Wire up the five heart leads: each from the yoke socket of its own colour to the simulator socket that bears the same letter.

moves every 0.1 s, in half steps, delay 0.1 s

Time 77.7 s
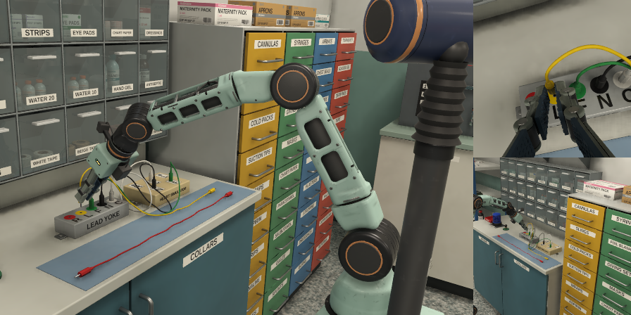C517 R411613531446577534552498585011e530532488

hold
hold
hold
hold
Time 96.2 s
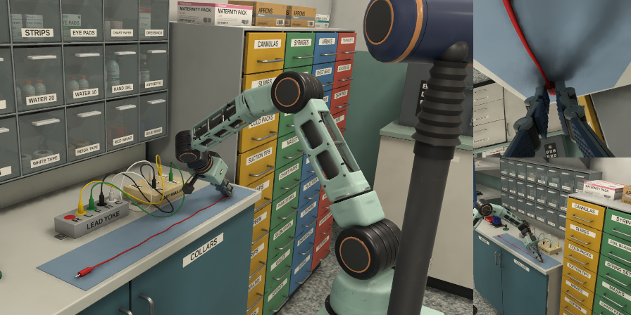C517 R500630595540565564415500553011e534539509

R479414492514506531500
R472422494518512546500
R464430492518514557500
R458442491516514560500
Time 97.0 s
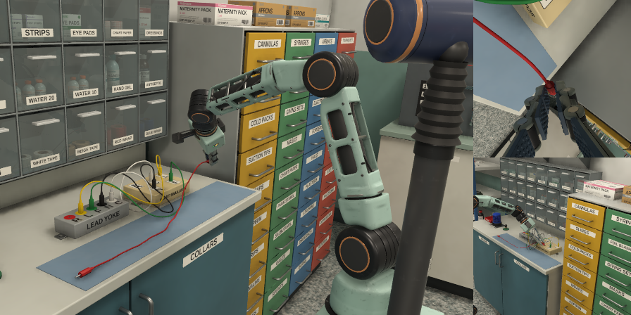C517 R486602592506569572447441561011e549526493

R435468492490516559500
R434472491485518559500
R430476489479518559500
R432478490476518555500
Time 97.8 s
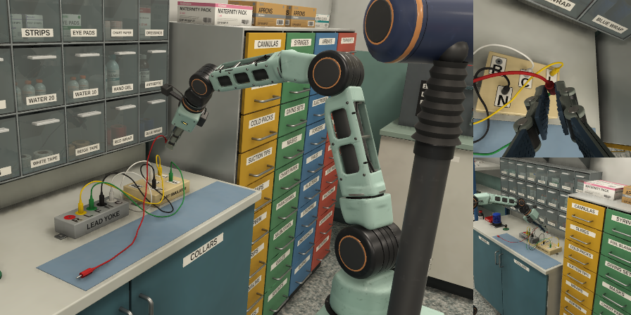C517 R456590588462573556523449583011e551526495

R425510491456520541500
R428524493454520536500
R442554493464516525500e480534552
R460578497475510515500
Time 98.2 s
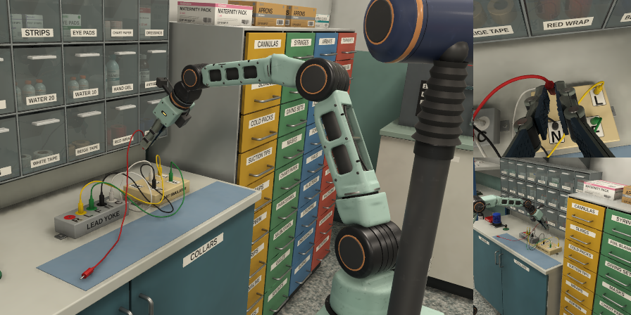C517 R439592585447576539547489587011e546532506

R481576498489504508500
R493566497
R501550498
R501532498
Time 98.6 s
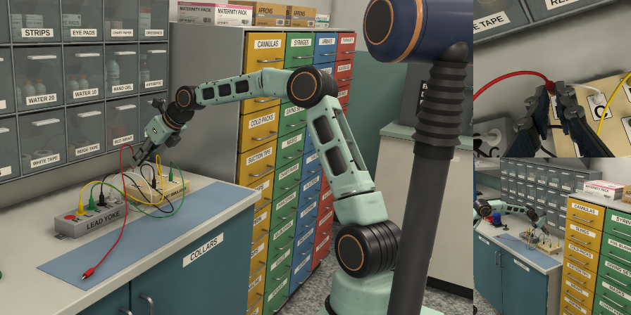C517 R433608585443575533552502585011e543537512

R501514498
R500504500
hold
hold
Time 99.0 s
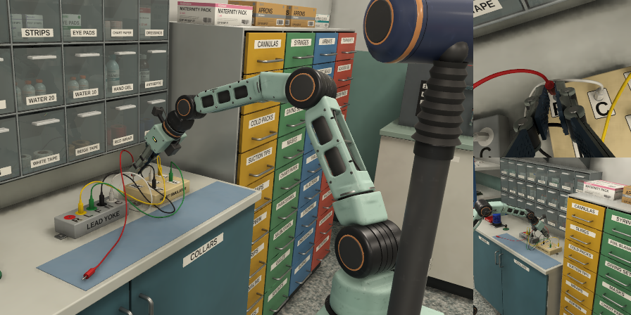C517 R433612585443575533552502585011e543537513

hold
hold
hold
hold
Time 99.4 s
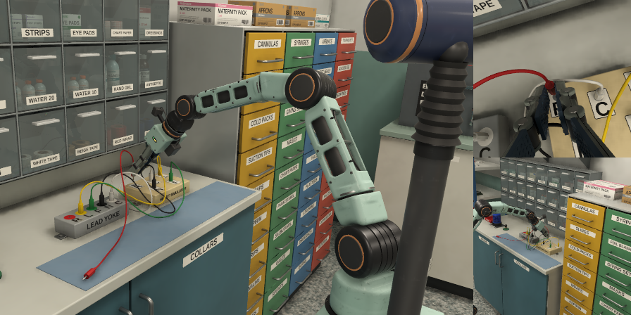C517 R433612585443576533552502585011e543537513

hold
R500510500
R500522500497500501500
R500522500
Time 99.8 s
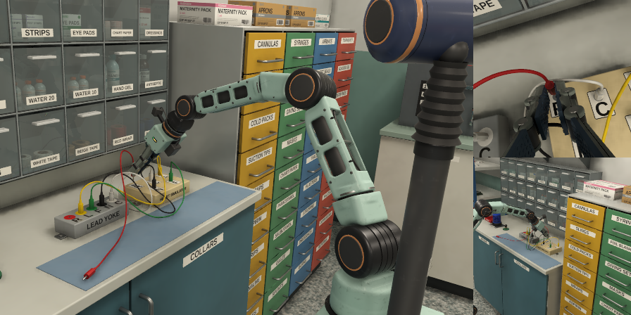C517 R433612585443575533552502585011e542538513

R499516502
R500514500
R502514501
hold
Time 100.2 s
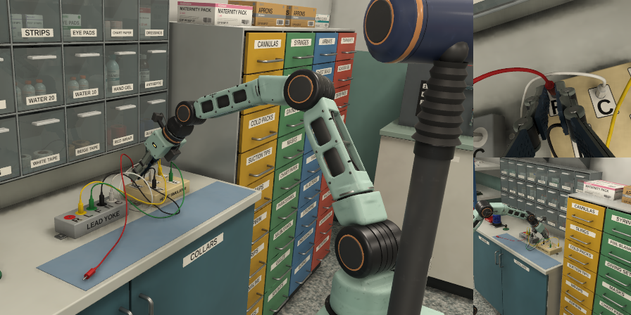C517 R433617585443575532552503585011e542539514

R500506500
hold
hold
R500516500502500501500
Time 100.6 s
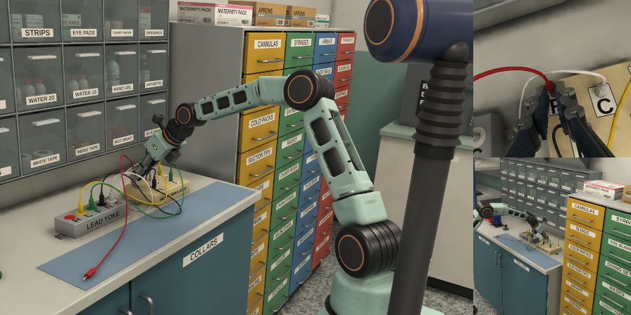C517 R433618585443575532552503585011e542539515

R501526498503500504500
R501534498
R500540500499500502500
R500536500
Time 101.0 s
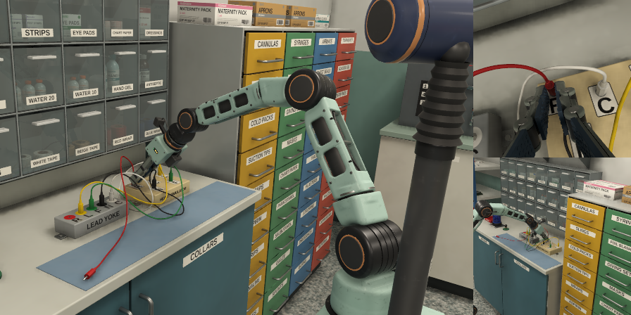C517 R433620585441573534552502585011e542539515

R500534500
R500522500493500492500
R500510500492500489500
R500502500
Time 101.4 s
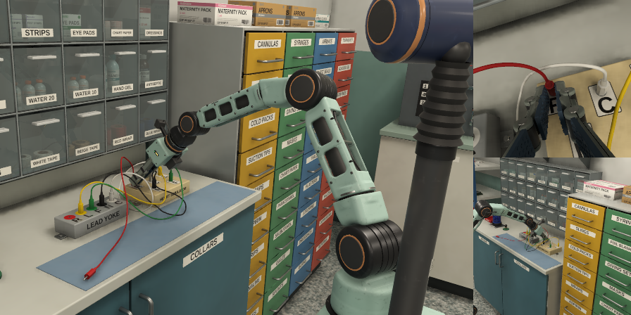C517 R433620585440572535552502585011e542538514

R500496500
R500494500
R500494500498500499500
hold
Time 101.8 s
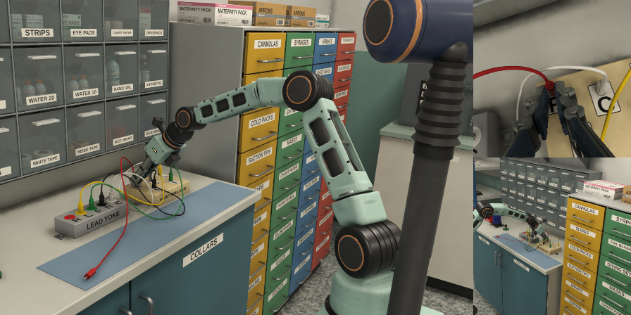C517 R433620585443575533552502585011e542539515

hold
R500498500501500503512
R504496497
R522474486500500500500
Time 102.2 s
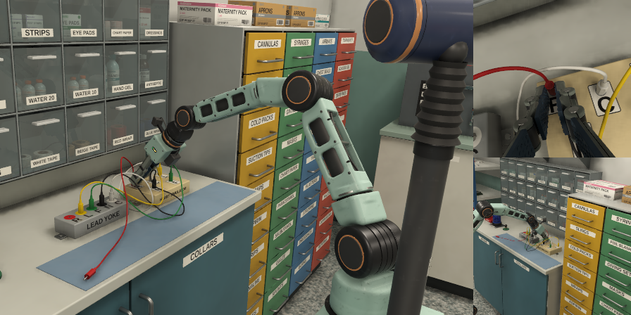C517 R433620585443576532552503585011e541539515

R542448476
R559424468497500501500
R566414463492502503500
R562416452477506511500
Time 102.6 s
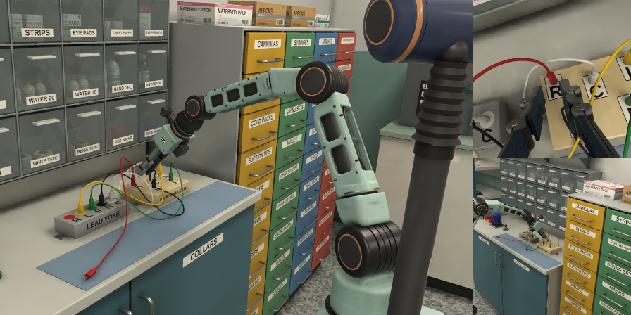C517 R439612581443575533552503585023e550532508

R551426438460510519510
R527450420449512520500
R503474400441512518516
R487492392434512513500
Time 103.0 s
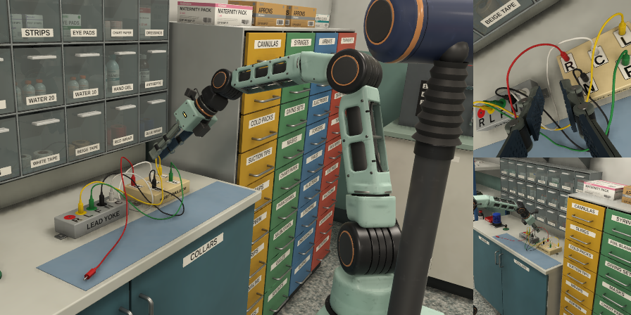C517 R452594567436574518556531577031e562525498

R483498395433512506500
R478502397434512500500
R476506396435512494500
R475508398436510485500
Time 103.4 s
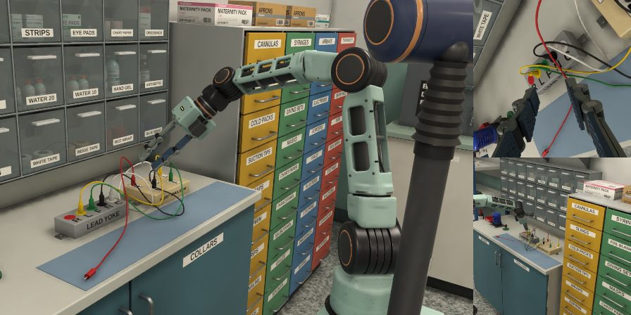C517 R449593543432572489561564547040e563524497

R474510400437510479500
R473512403439508474500e468522540
R471516402444508469500e460526543
R472524405447508462500e449530538
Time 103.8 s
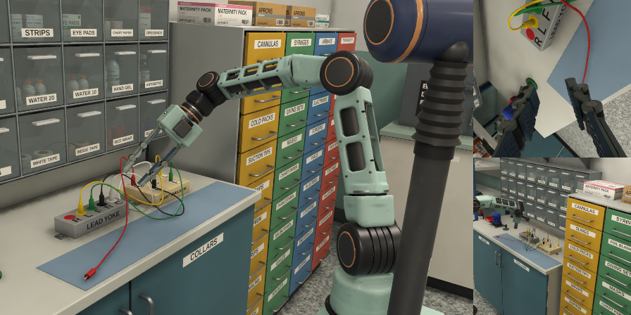C517 R444594521441570461573567510040e558528503

R471530407452508457500e439536536
R471538411456508453500
R473546417462508449500
R474554424468508450500
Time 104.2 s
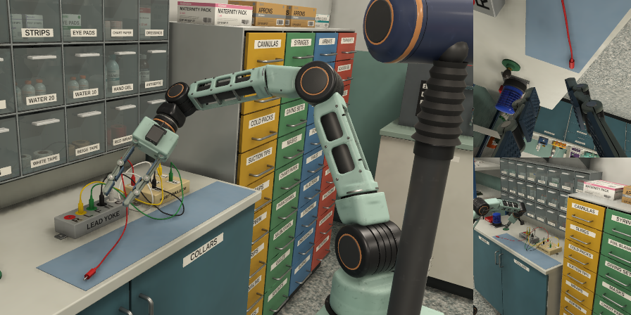C517 R438601501460568438591539484040e544535511

R475560431476506453500
R482558445484504468500
R485552456492502483500
R492538470499502493500
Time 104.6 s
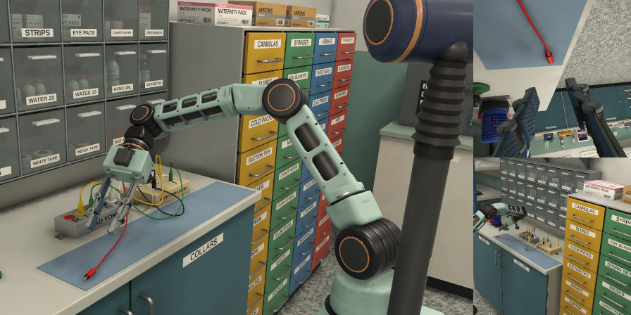C517 R432613486480565427597503476040e528546513

R496526480
hold
R501502498
R500500500
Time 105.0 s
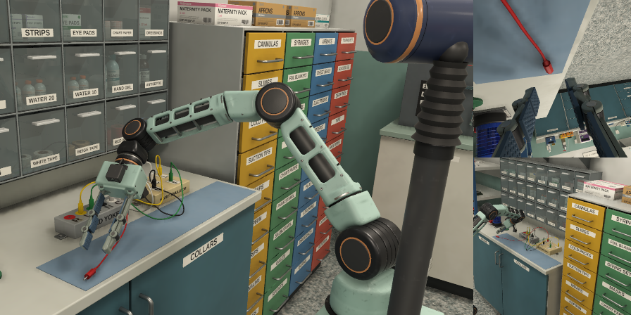C517 R431619481482566427597500475040e525547513

hold
R498502499500500500489
R496510489
R495522482500498500483
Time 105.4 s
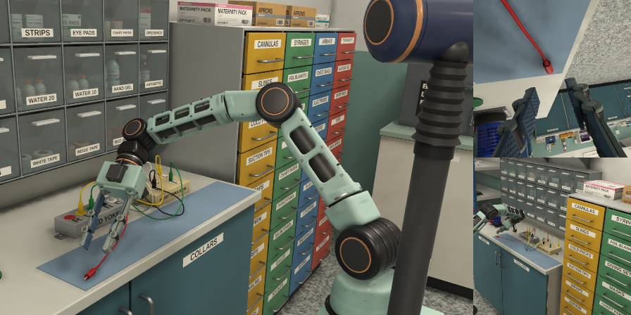C517 R431620481482566427597500475038e525547513

R494530480
R495532482
R497530488
R501526494
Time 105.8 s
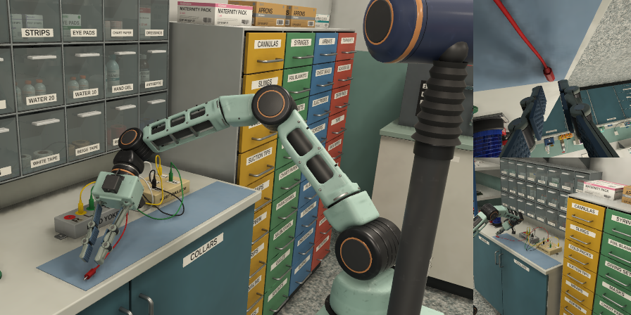C517 R430625477482566427597500476021e523549513

R500518500
R500510500
R500506500
R500504500
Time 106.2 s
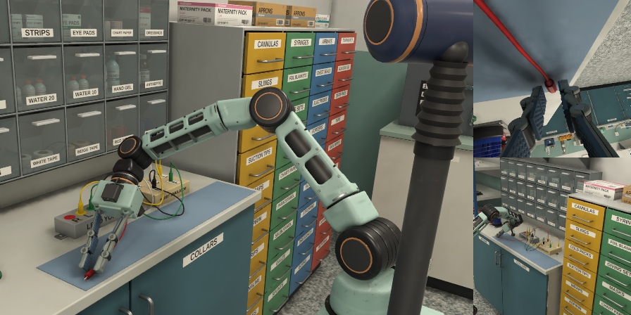C517 R430630476482566427597500476021e522550513

hold
R500500500500500500479
hold
hold
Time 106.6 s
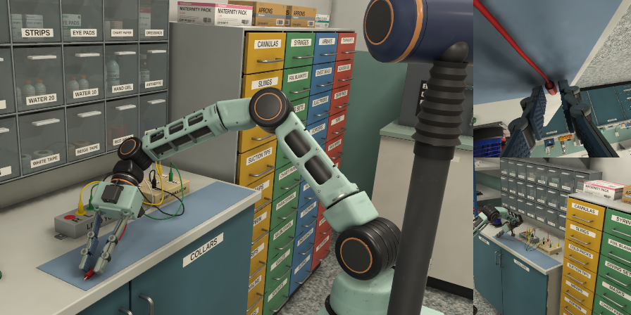C517 R430630476482566427597500476019e522550514

hold
hold
hold
hold
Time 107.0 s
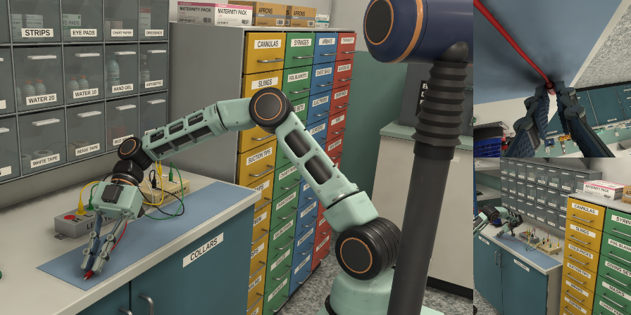C517 R430630476482566427597500476012e522550514

hold
R498462504503498508500
R498426510508498517500
R498416514517496534500
